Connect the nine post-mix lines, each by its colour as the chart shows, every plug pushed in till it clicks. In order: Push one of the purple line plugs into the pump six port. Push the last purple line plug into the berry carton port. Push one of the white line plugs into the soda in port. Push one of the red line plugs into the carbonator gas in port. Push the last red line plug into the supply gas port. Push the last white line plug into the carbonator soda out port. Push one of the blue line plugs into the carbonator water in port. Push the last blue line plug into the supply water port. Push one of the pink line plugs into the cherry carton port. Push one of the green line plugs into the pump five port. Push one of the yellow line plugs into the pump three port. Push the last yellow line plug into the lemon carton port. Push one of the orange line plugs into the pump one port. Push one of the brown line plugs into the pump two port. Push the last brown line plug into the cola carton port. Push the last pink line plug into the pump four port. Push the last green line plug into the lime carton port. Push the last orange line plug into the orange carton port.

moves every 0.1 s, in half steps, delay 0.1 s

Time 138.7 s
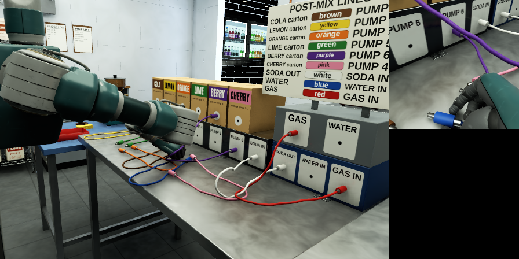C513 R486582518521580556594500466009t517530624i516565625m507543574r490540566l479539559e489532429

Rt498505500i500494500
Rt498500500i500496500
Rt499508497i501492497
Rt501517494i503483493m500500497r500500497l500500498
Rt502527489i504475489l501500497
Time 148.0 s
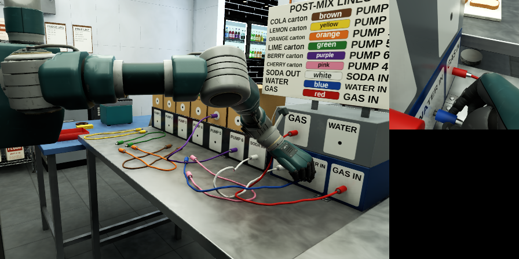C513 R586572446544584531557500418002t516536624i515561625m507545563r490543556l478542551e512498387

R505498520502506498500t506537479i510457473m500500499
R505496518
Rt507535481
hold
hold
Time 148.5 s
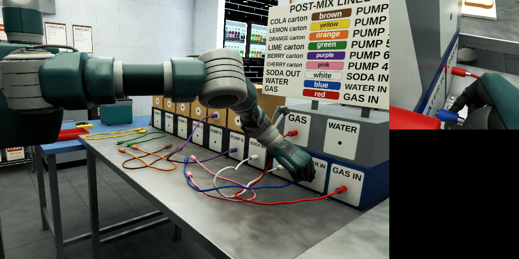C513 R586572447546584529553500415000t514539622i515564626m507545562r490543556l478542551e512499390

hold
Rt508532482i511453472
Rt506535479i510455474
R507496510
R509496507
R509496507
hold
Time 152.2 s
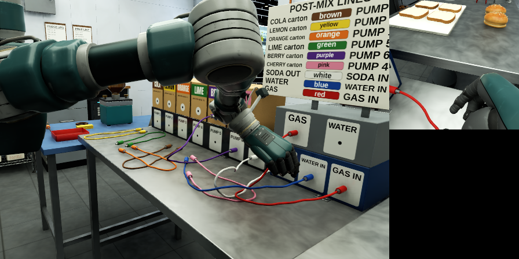C513 R560555415546584530554501416013t515528624i515567626m506543574r490540566l478539559e508484349

hold
R479498521500490500500
R461498543498482502500
R442498560498472502500
R427500569498466502500
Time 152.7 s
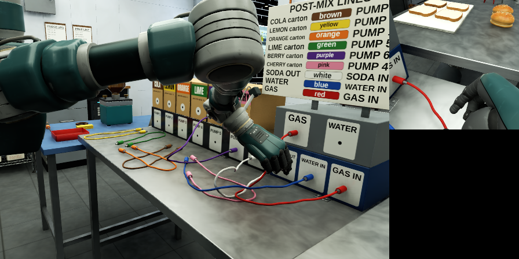C513 R555555421542584533561500421013t515528624i515567626m506543574r490540566l478539559e508484350

R417502570498464502500
R413502570498464502500e500492536
R413502570498464502500e499488540
R412502568498462502500
R412502568496462502500
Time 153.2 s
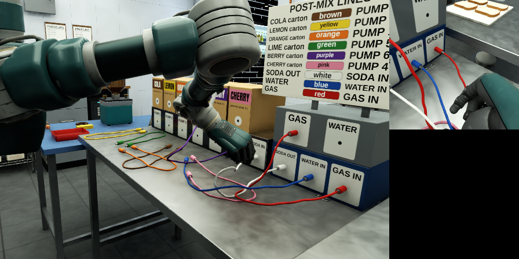C513 R533556440528586543583500445013t515528624i515567626m506543574r490540566l478539559e508482359

R410502568496462502500
R410502568498464502500
R412504568498464500500
R415512570498462500500
R416522568498464500500e490508563
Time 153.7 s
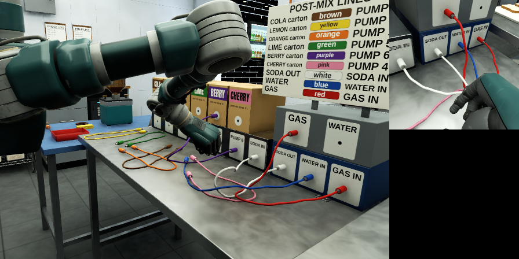C513 R512556456514587547596500472013t515528624i515567626m506543574r490540566l478539559e508482371

R428536563498468500500
R444546556498474500500
R463548541498480502500
R476540526500488502500
R487522513500494500500
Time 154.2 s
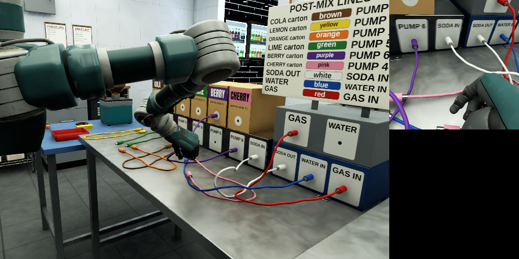C513 R495567472500588547600500499013t515528624i515567626m506543574r490540566l478539559e505487386

hold
hold
hold
hold
R497512516
R494524534
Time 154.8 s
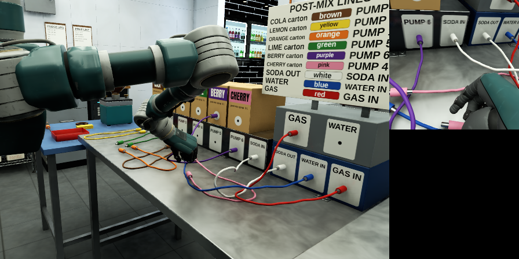C513 R495569473500588547600500501013t515528624i515567626m506543574r490540566l478539559e505489388

R493532545
R495532542
R496532528
R497530512
R498524504
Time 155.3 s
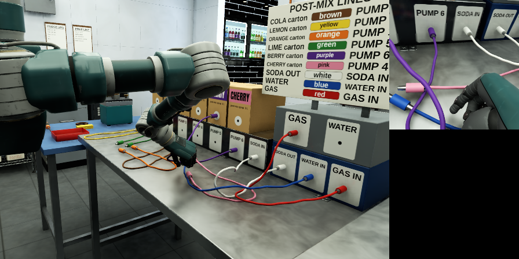C513 R494578482500589547600500501013t515528624i515567626m506543574r490540566l478539559e503496397

R498520500
hold
hold
R496500500
Rt501505500i501494500
hold
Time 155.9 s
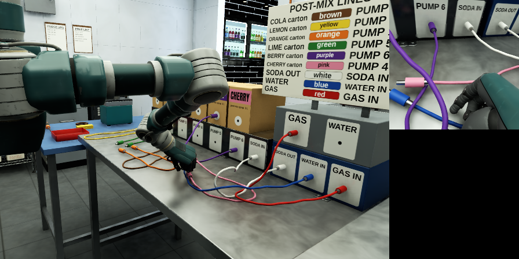C513 R494581482500588547600500501012t515528624i515567626m506543574r490540566l478539559e502499398

Ri500494500
Rt500504500i500494500
Ri500494500
Rt500503500
Rt500504500
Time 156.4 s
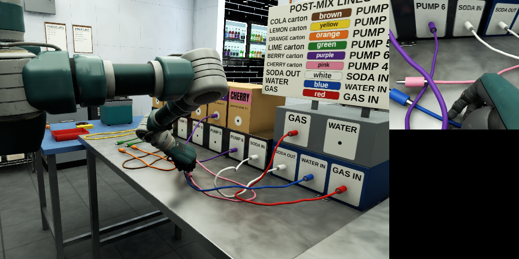C513 R494581482500588547600500501001t515534624i516557626m506543574r490540566l478539559e502499398

Rt500507498i501491497
Rt502520492i504477490m500500497r500500498l501501498
Rt500501500i500501500m500500501r500501500l501500500
Rt499499501m500500501
Ri498504500r500500501
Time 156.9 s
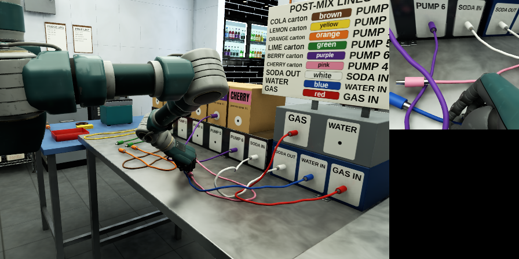C513 R494581482500588547600500501000t516538624i517554625m506543573r490540565l479539559e502499398

Ri499502500
Ri500501500
Ri500499500
Ri500499500
R493498490500502500500
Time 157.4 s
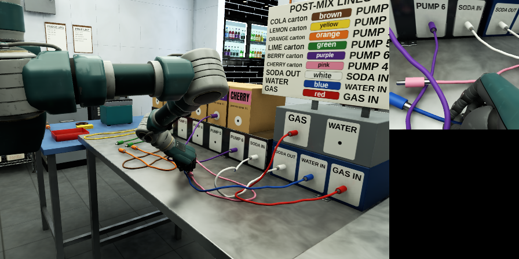C513 R494581482500588547600500501000t515538624i516556625m506543574r490540566l479539559e502499398

R486498469500508500500
R479498451500512500500
R474498442500514500500e505498488
R474498438500516500500e505498488
R474498438500516500500
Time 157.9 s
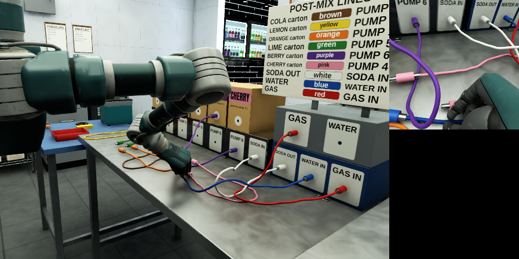C513 R490581472504588547600500492000t515538624i516556626m506543574r490540566l479539559e504498395

R474498438500514500500
R474498438500510498500
R474500438498508498500
R476500440498508500500
R476500446500506500500
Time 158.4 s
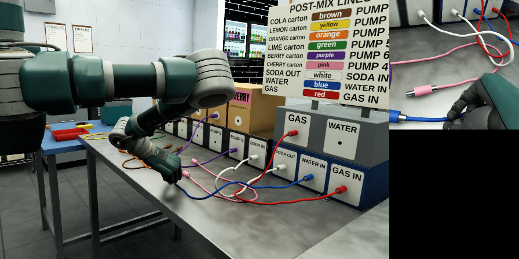C513 R484581455509588546598500481000t515538624i516556626m506543574r490540566l479539559e505499391

R481500455500504500500
R486500471498504500500t500494500i499505500
R493500486t500490500i499510500
hold
hold
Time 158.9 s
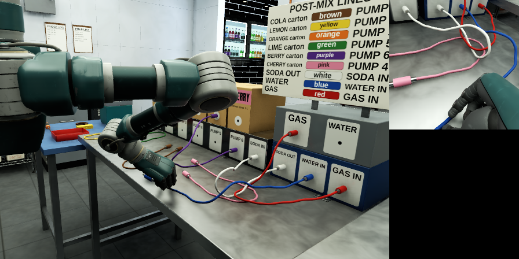C513 R480581447510588546598500478006t515531624i515562625m506544574r490540566l479539559e506501388

Ri500504500
Ri499504500
hold
hold
R498494502
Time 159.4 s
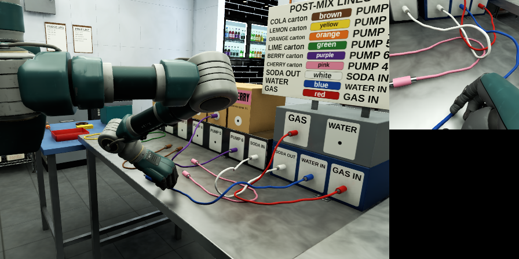C513 R480581447510588546598500478013t515528624i515567625m506544574r490540566l479539559e506501388

R498486500
R498472500i500499500
R498458500
R498446500
R498438500
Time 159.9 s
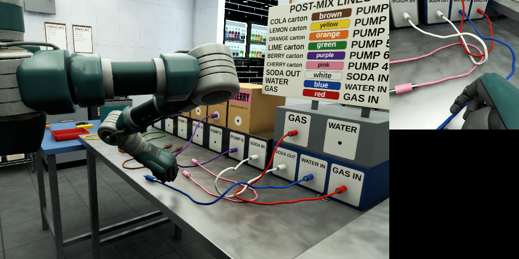C513 R481574447510588546598500478013t515527624i515567625m506543574r490540566l479539559e507497387

R498450502
R496474502
hold
hold
hold
R504498498502492500500t500499500i500501500
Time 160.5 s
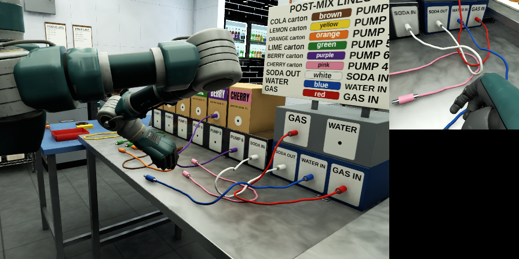C513 R480566447510588546598500478013t515527624i515567625m506543574r490540566l479539559e507491384

R510494495504482500500
R515490491508474499500
R517490491508468499500e509474425
R519488491508466499500
R519486491508464499500
